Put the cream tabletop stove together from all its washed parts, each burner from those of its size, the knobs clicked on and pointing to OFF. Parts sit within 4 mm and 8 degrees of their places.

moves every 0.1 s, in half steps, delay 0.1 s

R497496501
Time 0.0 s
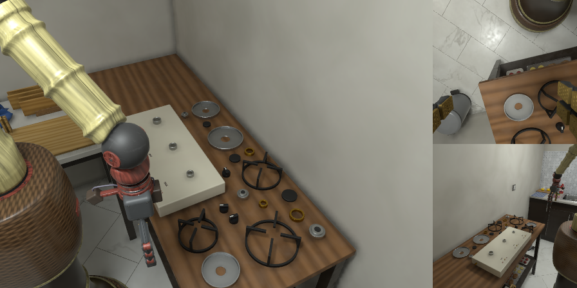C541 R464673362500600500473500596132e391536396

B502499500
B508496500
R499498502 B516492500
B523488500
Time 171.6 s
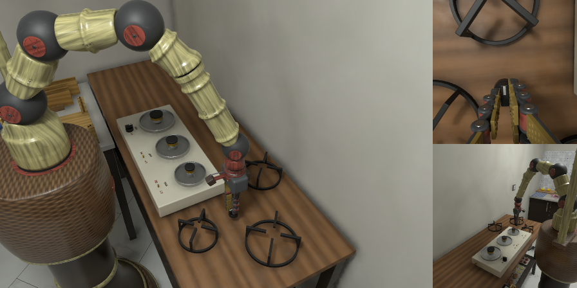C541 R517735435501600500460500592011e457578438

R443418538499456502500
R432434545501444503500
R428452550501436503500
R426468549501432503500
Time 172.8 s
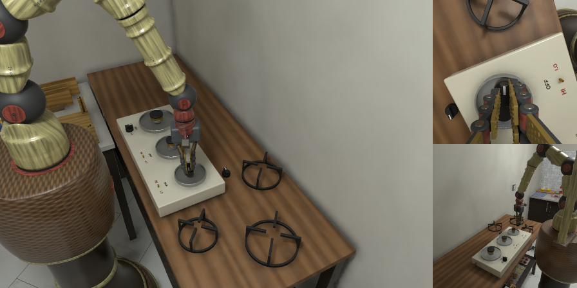C541 R477713462500600500402500480011e427551453

R439498538502432501500
R439498538500432500500
R439498538500430500500
R439498538502430501500
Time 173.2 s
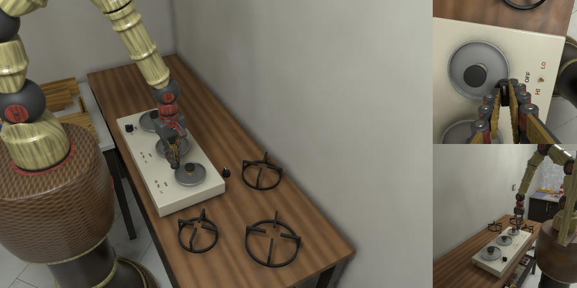C541 R464713471501600500425500434011e420549457

R436498538502430501500
R436500538501430503500
R435502540502432501500
R432504543502432501500
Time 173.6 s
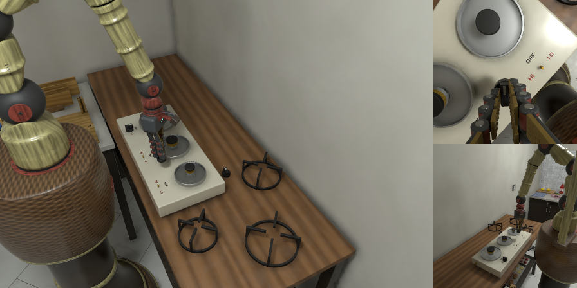C541 R451713480501600499469500405011e414547463

R426508544502430501500
R422512549501432503500
R428520545501440503500
R441528539502452501500
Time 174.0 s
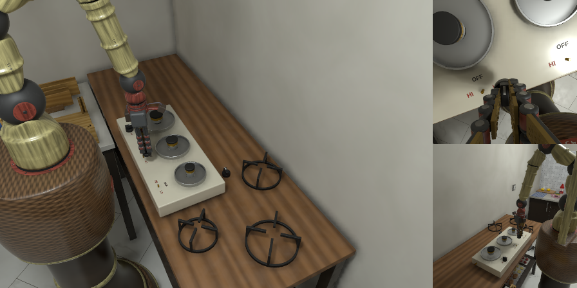C541 R435715490501600499520499402011e407547470

R457532525504468502500
R477528513502484501500
R492516502502496501500
R496506498
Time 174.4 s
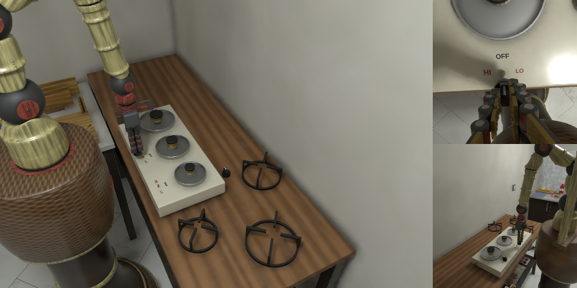C541 R426722497501600500545499411011e407552478

hold
hold
hold
hold
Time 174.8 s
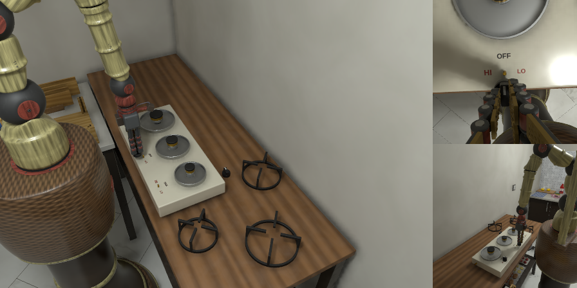C541 R425723497500600500545500411011e407553479

hold
R503498495
hold
hold
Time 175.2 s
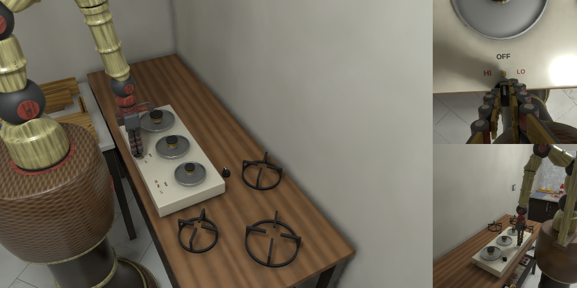C541 R426723497500600500545500411011e408553479

hold
hold
R500496500
R504496500
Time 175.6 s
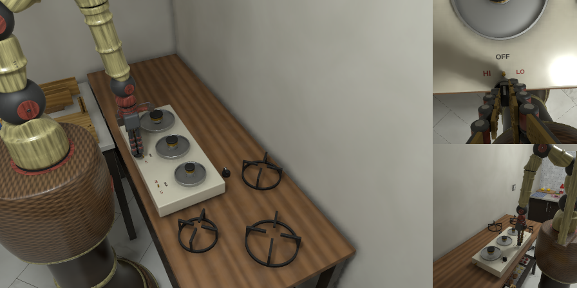C541 R426723497500600500545500411011e408553478

R508498502
R510500503
R509500505
R507498504
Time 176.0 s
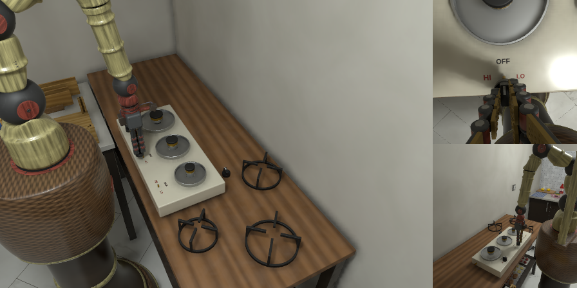C541 R428724498500600500545500411011e409553479

R507498504
R506500501
R506502501
R504504500
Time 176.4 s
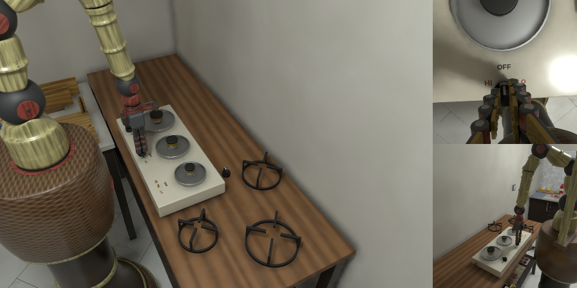C541 R430724499500600500545500411011e410554480

R501506498
R499508497
R498508499
R498508499
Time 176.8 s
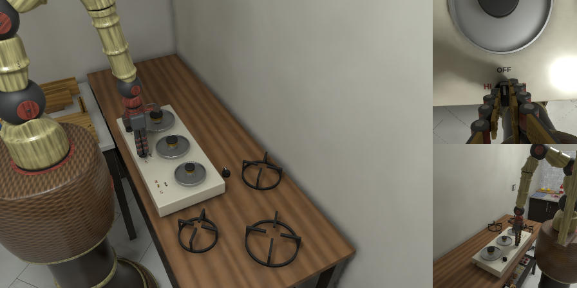C541 R430726499500600500545500411011e411555481

R499508497
R499508497
R499506497
R498506499
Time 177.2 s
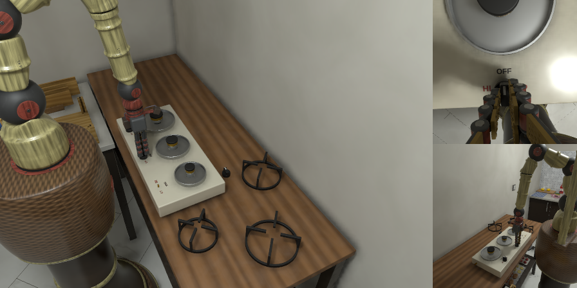C541 R430729499500600500545500411011e413557482

R499510497
R499514497
R499518497
R498522499
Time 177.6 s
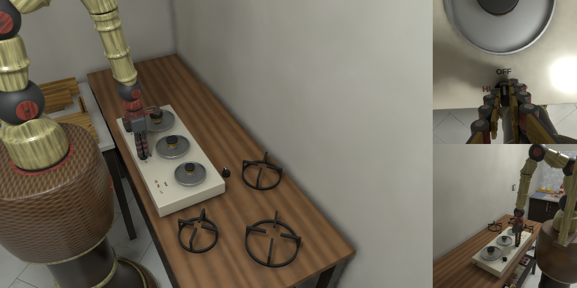C541 R430729499500600500545500411011e413558482

R498526499
R500498500
hold
hold
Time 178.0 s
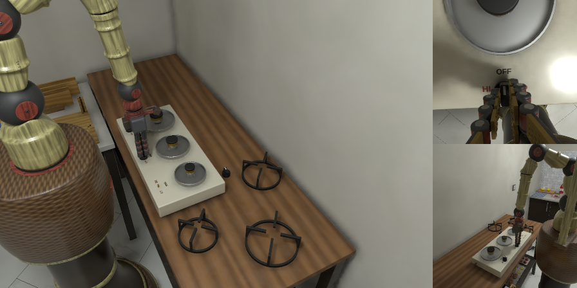C541 R430729499500600500545500411011e413558483

hold
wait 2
R498496499
R498494499
hold
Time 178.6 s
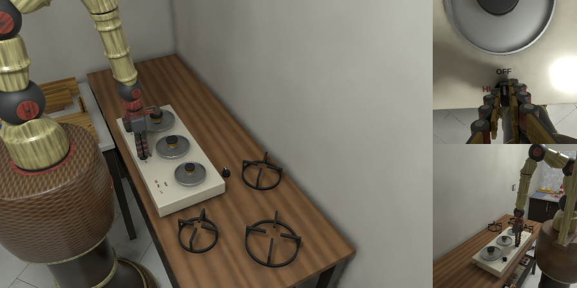C541 R430729499500600500545500411011e413558482

hold
R497496496
hold
hold
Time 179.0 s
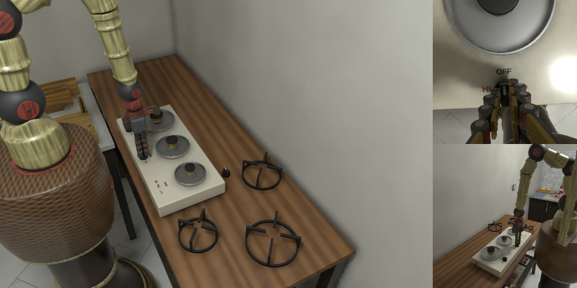C541 R430729499500600500545500411011e413558482

hold
hold
hold
hold
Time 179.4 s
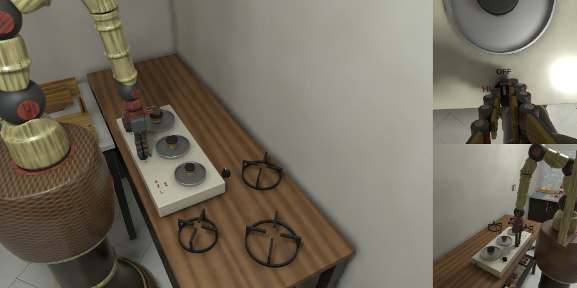C541 R430729499500600500545500411011e413558482

hold
R499496497500500500514
hold
hold
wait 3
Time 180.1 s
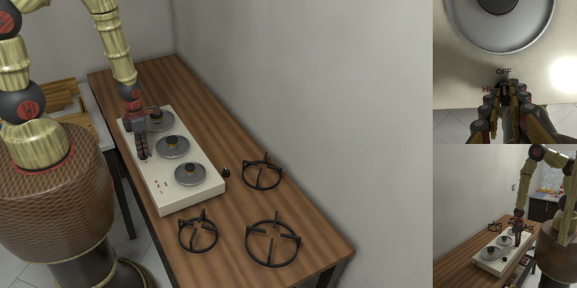C541 R430729499500600500545500411014e413558482

hold
hold
R498494499
R498474499
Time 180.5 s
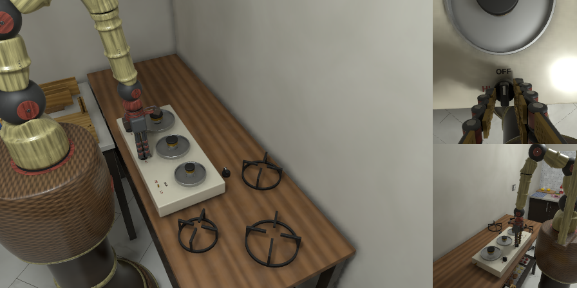C541 R430729499500600500545500411025e413558482

R504454497500502500500
R525444495500512500500
R548448492499522502500
R566464492499530502500
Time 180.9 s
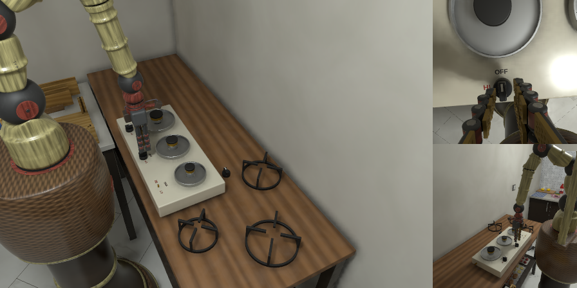C541 R434720499500600500540500408025e409552477

R572482493500536500500
R568494491500538500500
R564498491498538499500
R559500491499538497500
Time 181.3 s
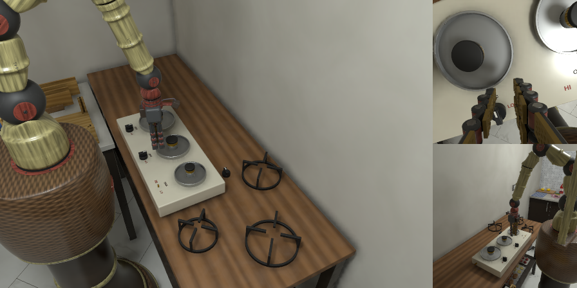C541 R449717497499600500514500401025e414551473

R557500492499538497500
R555502491500538500500
R557504492501538498500
R557506492499538497500
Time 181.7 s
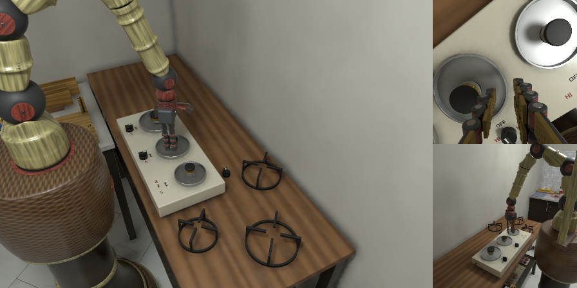C541 R462718496499600500485500401025e422554472

R556506494499538497500
R554506493500538500500
R552506492500538500500
R555506491499538497500
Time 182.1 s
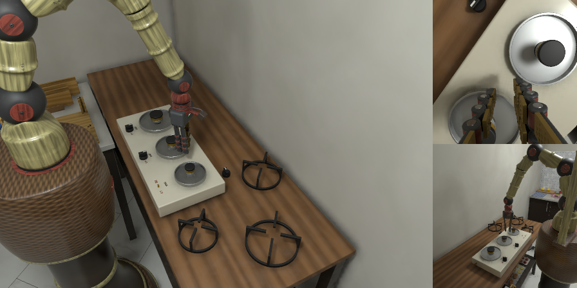C541 R474720495499600500457500410025e429558472

R555506491499538497500
R557508492501538498500
R557510492500538500500
R559510491500536500500
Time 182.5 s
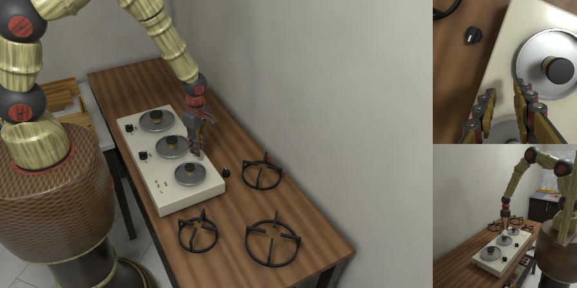C541 R487722493500600500433500426025e436562471

R564510491501538498500
R566512492499538497500
R567514490499536497500
R567516490501534498500
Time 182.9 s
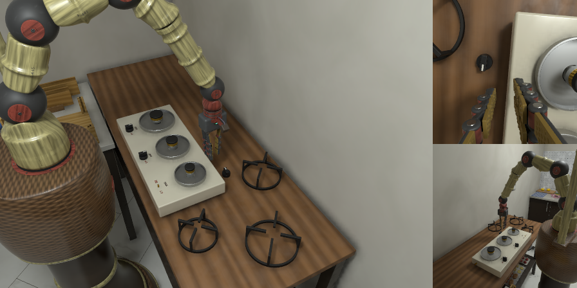C541 R501725492500600500415500447025e444569470

R558522493501528498500
R537528495500516500500
R515534497500506500500
R502540496499502497500
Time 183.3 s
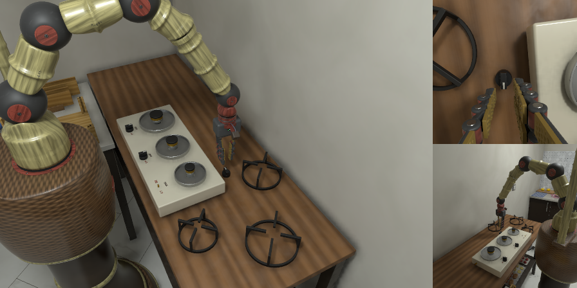C541 R512731491499600500407499463025e452577470

R497544496
R496544498501500498500
R498544499
R499534497
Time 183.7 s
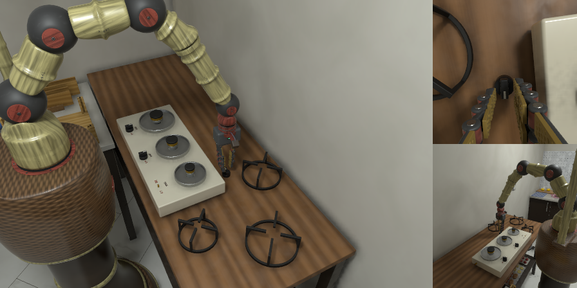C541 R512742491500600500407500463025e455584471

R499522497
R497510496
R496500498
hold
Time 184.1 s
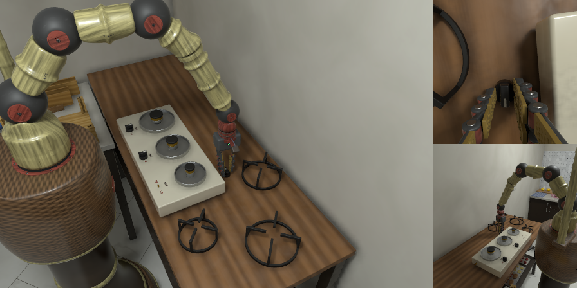C541 R512747491500600500407500463025e457589472

hold
hold
R499498497500500500497
hold
R498500499
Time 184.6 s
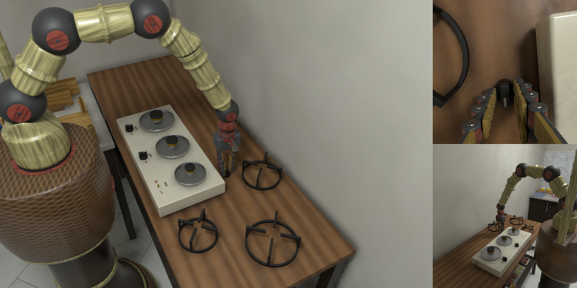C541 R512746491500600500407500463025e457589472

hold
R498498499500502500477
R499496497
hold
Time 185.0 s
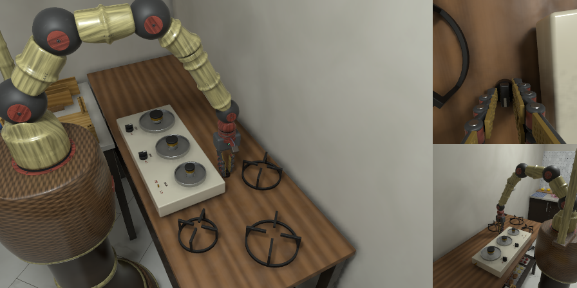C541 R512747491500600500407500464019e457589472

hold
hold
hold
hold
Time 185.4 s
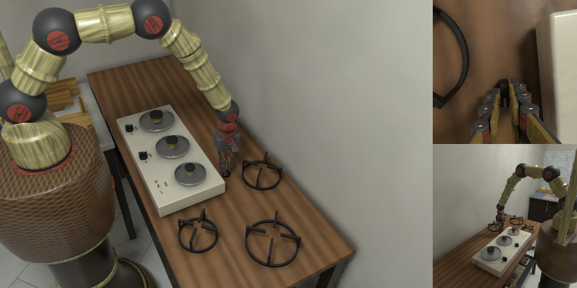C541 R512747491500600500407500464011e457589472

R498494499
R498478499
R497456496
R492426494500502500500
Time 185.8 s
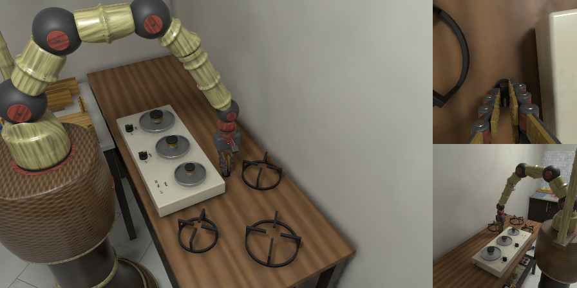C541 R512746491500600500407500464011e457588472

R483406489500506500500
R470400484500516500500
R456408476501524503500
R449428473501530503500
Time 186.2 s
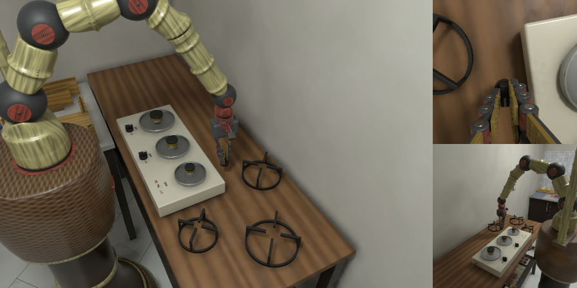C541 R509728489501600500405501469011e449573469

R450448471499534502500
R450466471499536502500
R451474473499538502500
R451482473499538502500
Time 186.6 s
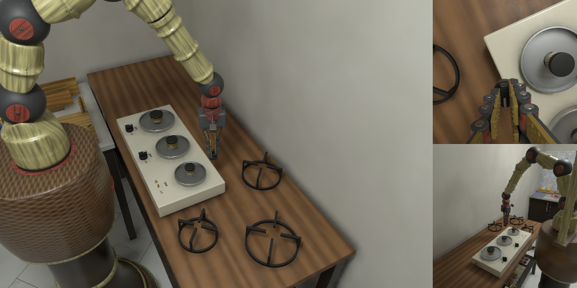C541 R498716484501600500400501493011e439561464

R452486474499536502500
R454492475500536500500
R455494474500538500500
R455496474499536502500
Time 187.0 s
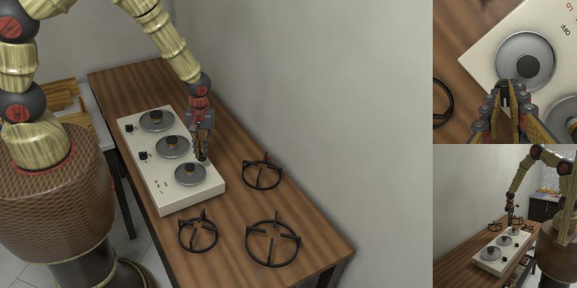C541 R488713479501600500402501521011e433556461

R456496476499536502500
R456498476500536500500
R454498475500536500500
R454496475500536500500
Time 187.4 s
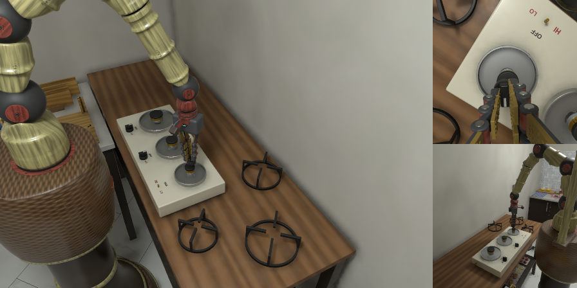C541 R479713474500600500412500547011e428553459

R454498475500536500500
R452500474501536503500
R452502472501538503500
R448506470500538500500
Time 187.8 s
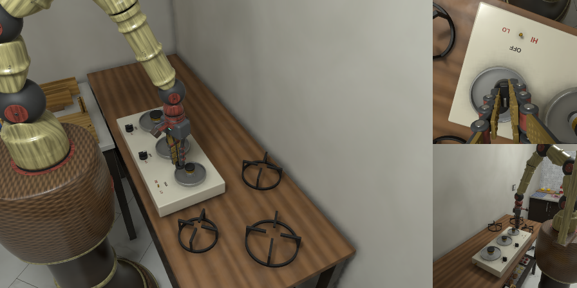C541 R469713469500600500428500569011e423550456

R445512471498534499500
R446526473500530500500
R454536475500526500500
R471536482500516500500
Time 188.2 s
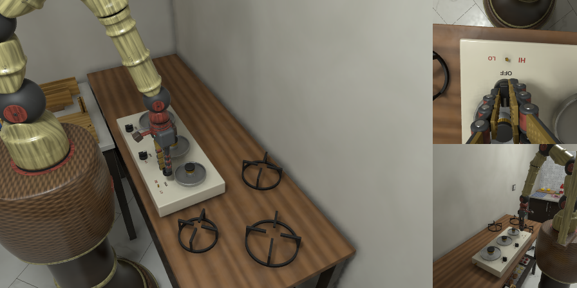C541 R458717463500600500448500586011e421550454

R489526492500506500500
R495512497
R496502498
hold
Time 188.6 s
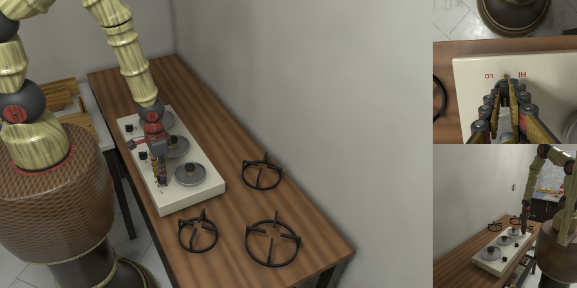C541 R454723461500600500455500589011e424554454

hold
hold
hold
hold
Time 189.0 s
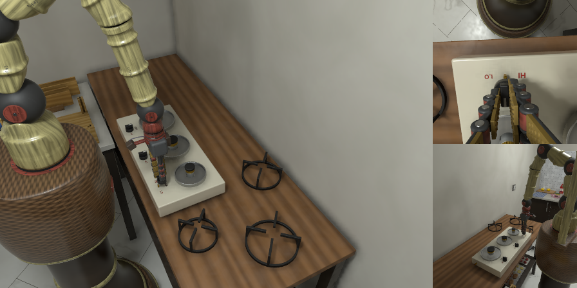C541 R454723461500600500455500589011e424554454

R493498496
R489500494
R488500493
R488500493
R489500494
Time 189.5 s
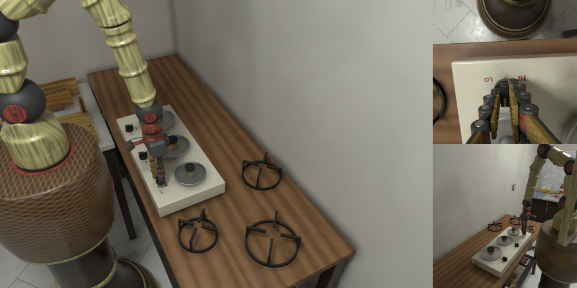C541 R453724460500600500455500589011e424554454

R491502495
R491504495
R494506494500502500500
R497506496
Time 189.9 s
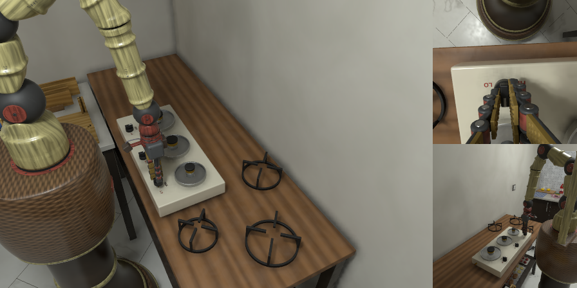C541 R451725460500600500455500589011e424555454

R499506497
R498508499
R498508499
R498510499
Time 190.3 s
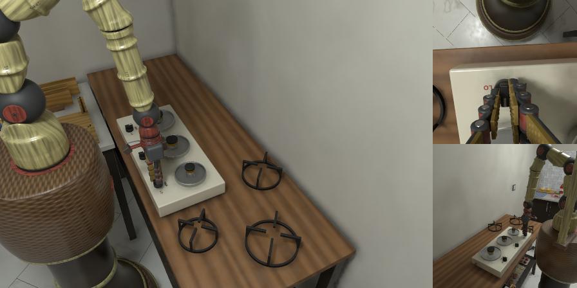C541 R451727460500600500456500590011e426556454

R499508497
R499508497
R499508497
R499510497
